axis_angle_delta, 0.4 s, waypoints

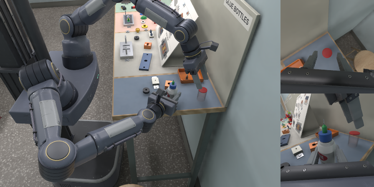R 553 -100 42, 49 85 -17, 87 -50 0, 41. L 667 -87 98, 39 -19 -90, -49 -87 -2, 56. Base. Camera 486 -771 681, -8 72 -69, 100 8 -3

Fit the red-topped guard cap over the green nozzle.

right position: 0.0 0.0 0.0; gripper: 3.2
left position: 1.2 -0.6 -6.8; rotation: -0.39 -0.02 0.92 4.0
base: 0.0 0.0 0.0
